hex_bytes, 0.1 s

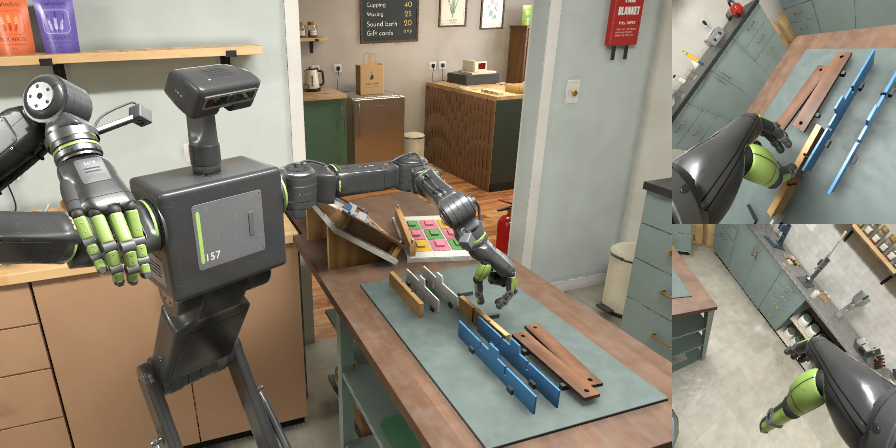R -294 290 646, 0 100 1, 65 0 -76, 96, tips 15 -12 123, 21 106 124, 4 106 125, -13 107 122, -28 104 102. L 329 594 1038, -10 99 2, -98 -10 16, 23, tips 15 -28 125, 24 -66 125, 6 -66 125, -10 -41 66, -22 -39 59. Base. Camera 687, -1 36 93, 100 3 0

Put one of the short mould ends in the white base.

8008008008008008000008008008008008008008008008008008008008008008007D781580782E81371CC2B800800800800800800800800800800800800800800800800800800
